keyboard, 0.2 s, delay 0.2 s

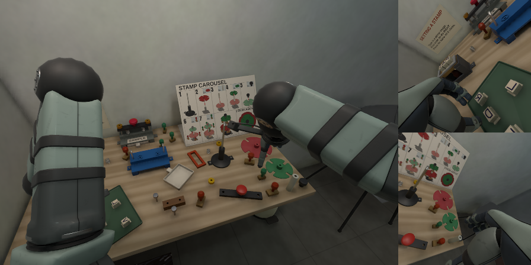R 187 374 371, 0 100 0, 55 0 83, 81, tips 13 -10 103, 18 89 104, 3 90 105, -11 90 102. L -366 574 327, 1 100 -1, 59 -1 -81, 30, tips 13 -18 105, 20 -60 106, 5 -61 105, -9 -34 55. Base. Camera 1474, 0 63 78, 100 0 0

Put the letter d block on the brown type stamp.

L> x1
